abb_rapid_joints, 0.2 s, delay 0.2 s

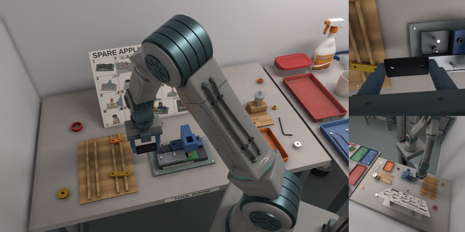R joints -1 31 -23 121 23 32 12, 467 -133 896, 1 0 -100, -77 -64 -1, 69. Torso joints 538. Base. Camera 102 371 1677, 31 -62 -72, -90 -43 -2
MoveAbsJ [-1.3,31.0,-23.4,120.6,23.1,32.2,11.6], vmax, fine, tool0;
g_MoveTo 68.9;
Set_torso [538.0];
Set_base [0.0,0.0,0.0];

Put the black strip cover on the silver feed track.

MoveAbsJ [4.5,27.2,-22.5,130.1,23.6,26.4,4.4], vmax, fine, tool0;
g_MoveTo 58.9;
Set_base [0.1,0.0,0.0];
